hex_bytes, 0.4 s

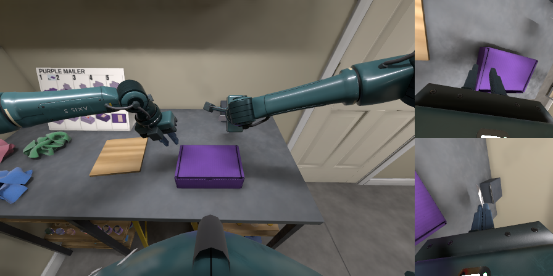R 87 338 486, 1 61 79, 0 -79 61, 0. L -127 377 388, 25 94 22, 97 -26 0, 26. Base. Head 1 43. Camera 524, 0 68 73, 100 0 0

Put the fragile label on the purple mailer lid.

9CA5414908C97E8819FFF800800800800800800C2D800800800800800
